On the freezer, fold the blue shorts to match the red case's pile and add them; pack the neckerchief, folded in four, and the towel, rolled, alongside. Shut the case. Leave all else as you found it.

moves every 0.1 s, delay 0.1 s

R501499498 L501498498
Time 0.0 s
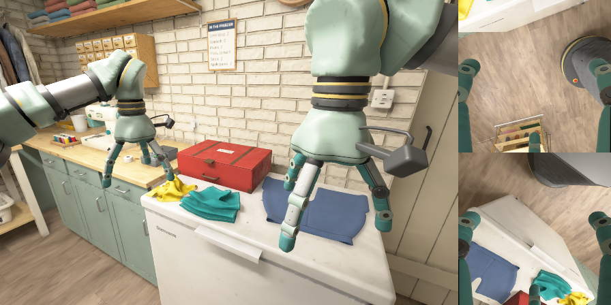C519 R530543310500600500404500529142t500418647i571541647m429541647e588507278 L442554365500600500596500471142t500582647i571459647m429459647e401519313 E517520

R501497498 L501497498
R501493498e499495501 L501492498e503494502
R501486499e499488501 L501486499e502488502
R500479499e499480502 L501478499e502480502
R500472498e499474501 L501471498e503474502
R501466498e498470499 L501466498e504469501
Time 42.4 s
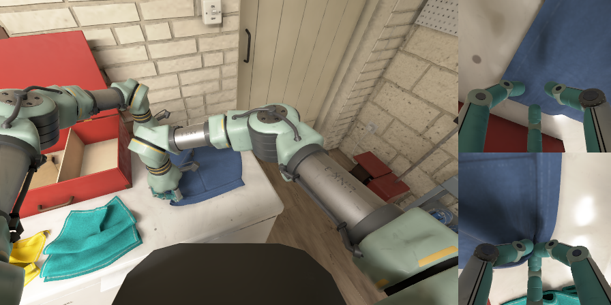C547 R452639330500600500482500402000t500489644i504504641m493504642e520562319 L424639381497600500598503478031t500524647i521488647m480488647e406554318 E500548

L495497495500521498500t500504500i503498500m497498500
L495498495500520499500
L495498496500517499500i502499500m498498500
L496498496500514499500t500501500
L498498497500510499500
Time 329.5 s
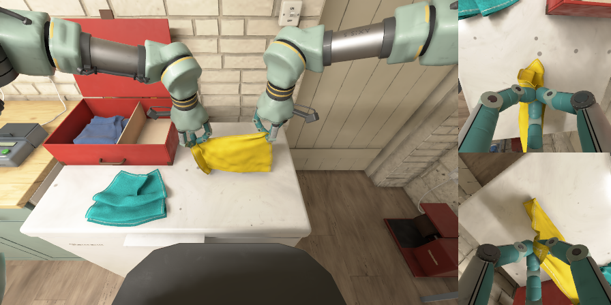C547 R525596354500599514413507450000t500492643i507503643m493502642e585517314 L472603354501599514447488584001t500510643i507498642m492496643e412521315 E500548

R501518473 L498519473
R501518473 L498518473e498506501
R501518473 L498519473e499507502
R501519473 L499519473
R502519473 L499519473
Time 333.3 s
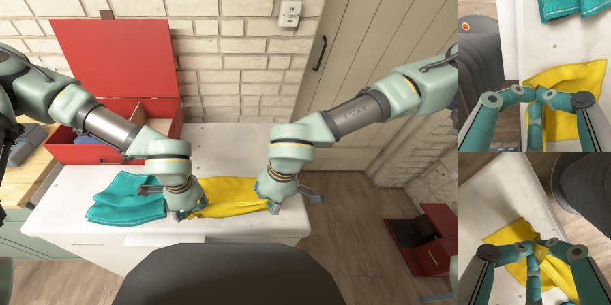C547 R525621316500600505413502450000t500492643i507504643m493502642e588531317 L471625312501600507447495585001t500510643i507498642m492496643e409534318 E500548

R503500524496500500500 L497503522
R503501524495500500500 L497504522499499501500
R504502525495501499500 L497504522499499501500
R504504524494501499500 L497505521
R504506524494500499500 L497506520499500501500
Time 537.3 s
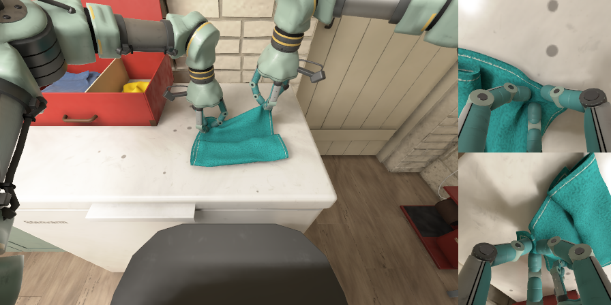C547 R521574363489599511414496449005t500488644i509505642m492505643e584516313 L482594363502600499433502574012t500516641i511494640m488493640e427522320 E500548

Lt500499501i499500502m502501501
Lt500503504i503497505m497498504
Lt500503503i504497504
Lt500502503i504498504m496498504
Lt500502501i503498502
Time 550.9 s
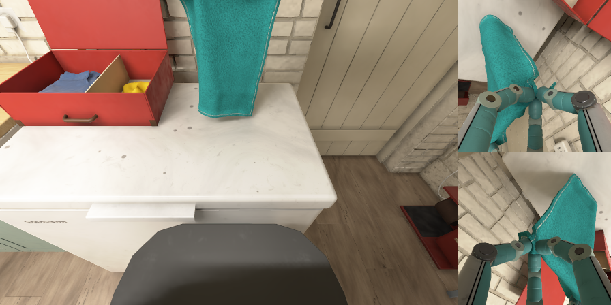C547 R521513381483585549413510452005t500488644i508504642m491505643e572492302 L474513381516586549412490547004t500511643i508496642m490496644e424489300 E500548

R500474517507500500500 L500474516507499500500
R500476515506500500500 L500476516506500500500
R500480513505501500500 L500480513506500500500
R500484510504501500500 L500485510
R500490506 L499490506503499500500
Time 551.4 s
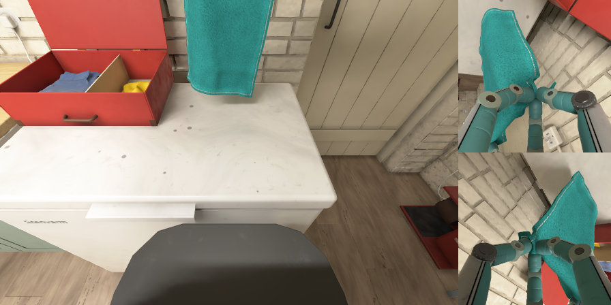C547 R521503388483581556413514454005t500488644i508504642m491505643e564490303 L474503388516581556412486545004t500511643i508496642m490496644e433488301 E500548

R500494502502500500500
hold
L500499498
R501499498
hold
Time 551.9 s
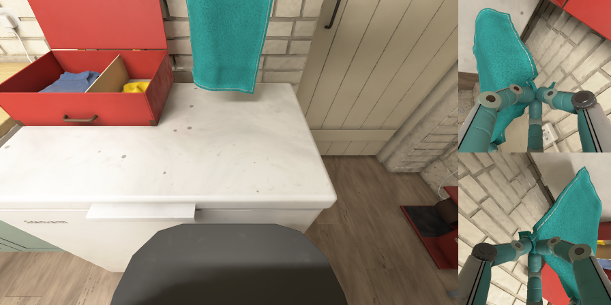C547 R521501390483580558412515454005t500488644i508504642m491505643e561490303 L473501390516580558412485544004t500511643i508496642m490496644e435488301 E500548

hold
hold
hold
hold
hold
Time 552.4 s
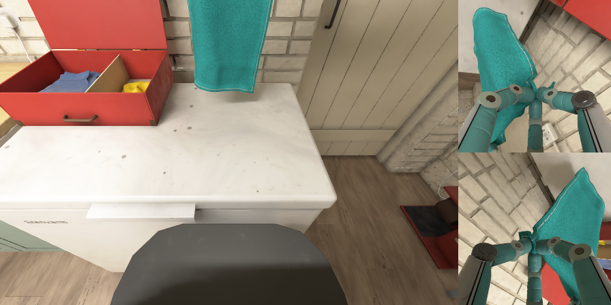C547 R521501390483579558412515454005t500488644i508504642m491505643e561490303 L474501390516580558412485544004t500511643i508496642m490496644e435488301 E500548

hold
hold
hold
hold
hold
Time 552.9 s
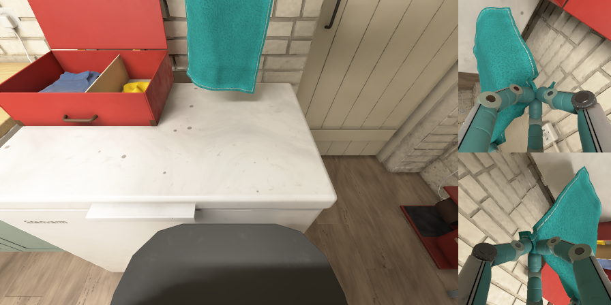C547 R521501390483579558412515454005t500488644i508504642m491505643e561490303 L473501390516580558412485544004t500511643i508496642m490496644e435488301 E500548

hold
hold
hold
hold
hold
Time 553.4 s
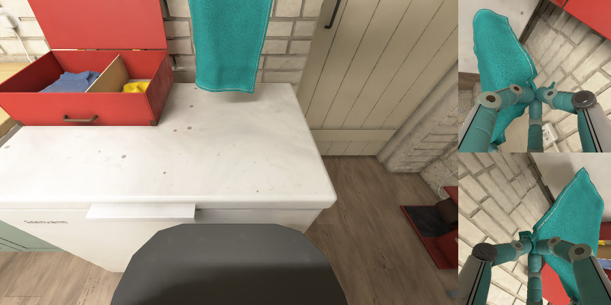C547 R521501390483579558412515454005t500488644i508504642m491505643e561490303 L473501390516580558412485544004t500511643i508496642m490496644e435488301 E500548

hold
hold
hold
hold
hold
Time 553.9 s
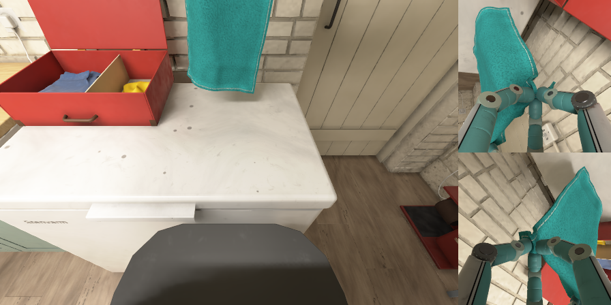C547 R521501390483579558412515454005t500488644i508504642m491505643e561490303 L473501390516580558412485544004t500511643i508496642m490496644e435488301 E500548

hold
hold
hold
hold
hold
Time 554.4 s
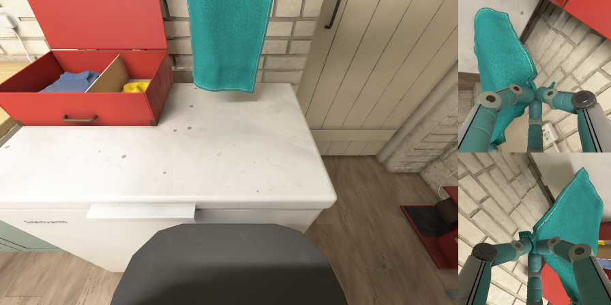C547 R521501390483579558412515454005t500488644i508504642m491505643e561490303 L473501390516580558412485544004t500511643i508496642m490496644e435488301 E500548

hold
hold
hold
hold
hold
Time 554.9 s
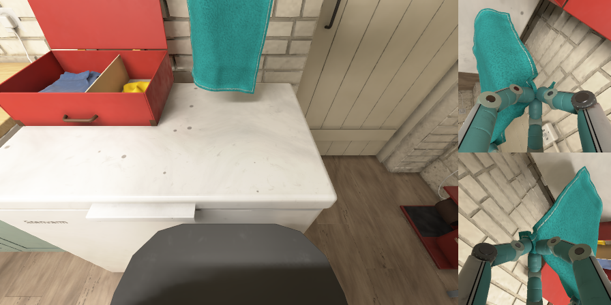C547 R521501390483579558412515454005t500488644i508504642m491505643e561490303 L473501390516580558412485544004t500511643i508496642m490496644e435488301 E500548

hold
hold
hold
hold
hold
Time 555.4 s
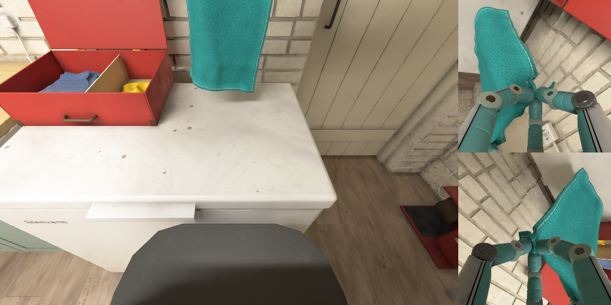C547 R521501390483579558412515454005t500488644i508504642m491505643e561490303 L473501390516580558412485544004t500511643i508496642m490496644e435488301 E500548

hold
hold
hold
hold
hold
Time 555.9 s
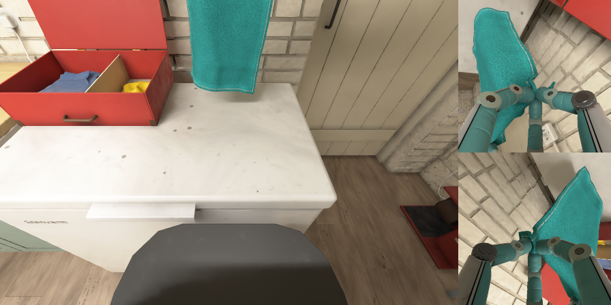C547 R521501390483579558412515454005t500488644i508504642m491505643e561490303 L473501390516580558412485544004t500511643i508496642m490496644e435488301 E500548

hold
hold
hold
R500500499 L499499499
R500503502499500500500 L499502502
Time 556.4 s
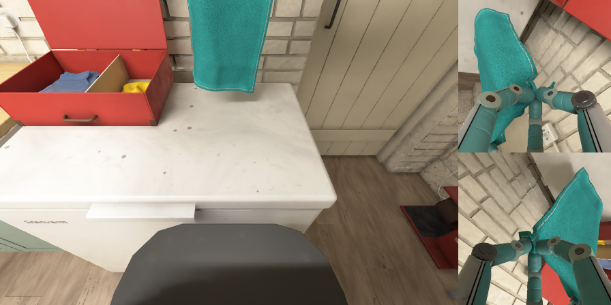C547 R521501390483579558412515454005t500488644i508504642m491505643e561490303 L473501390516580558412485544004t500511643i508496642m490496644e435488301 E500548

R501507506 L498507506499500500500
R502512510497500499500 L497513510497500501500
R502517511496500499500 L497517512496500501500
R502521509495500499500 L498520509495500501500
R502523505495500499500 L498522505494500501500
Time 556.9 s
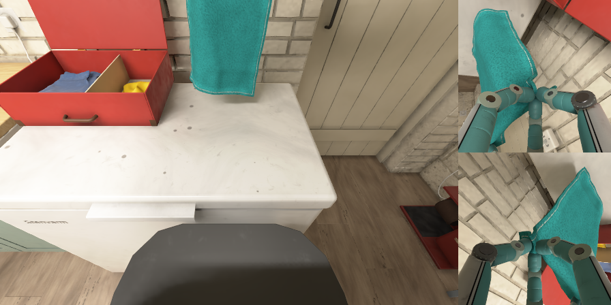C547 R521505394484582555413514453005t500488644i508504642m491505643e558492305 L473505394515582556412486545004t500511643i508496642m490496644e438491304 E500548

R502524497494500499500 L498524497494501501500
R501525490493500499500 L499525490494501501500
R501523484493500499500 L498524484493500500500
R501521480493500500500 L499522480493500500500
R500518477493499500500 L500518477493500500500
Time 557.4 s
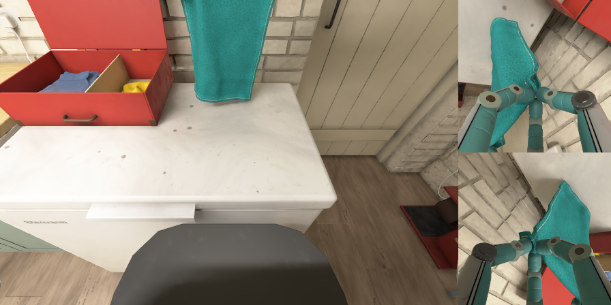C547 R522516392485586548413511452005t500488644i508504642m491505643e560495308 L472516392514587548412489547004t500511643i508496642m490496644e436494306 E500548

R500514475493499500500 L500514475493501500500
R500511473493499500500 L500510473493501500500
R500508472493499500500 L500508471493501500500
R500507470493500500500 L499507469493500500500
R500506469493500500500 L500506469493501500500
